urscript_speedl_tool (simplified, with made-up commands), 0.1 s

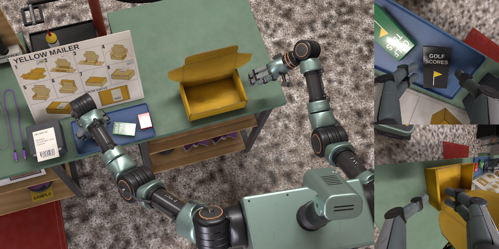R 317 1624 754, -60 79 -14, -77 -62 -18, 31, tips 0 -24 145, 12 24 147, -12 23 146. L -284 1709 586, 1 100 0, -75 1 -66, 72, tips 0 45 146, 12 -44 146, -12 -44 147. Base. Camera 2583, 3 94 34, 100 -4 0

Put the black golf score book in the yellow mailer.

right: speedl(in_tool([0.000, 0.000, 0.000, 0.00, 0.00, 0.00]), a=5)
right: rq_move(192)
right: set_thumb([0.000, 0.000, 0.000])
right: set_index([0.000, 0.000, 0.000])
right: set_middle([0.000, 0.000, 0.000])
left: speedl(in_tool([0.002, -0.001, 0.039, -0.01, -0.02, 0.04]), a=5)
left: rq_move(110)
left: set_thumb([0.000, 0.000, 0.000])
left: set_index([0.000, 0.000, 0.000])
left: set_middle([0.000, 0.000, 0.000])
set_base([0.000, 0.000, 0.00])
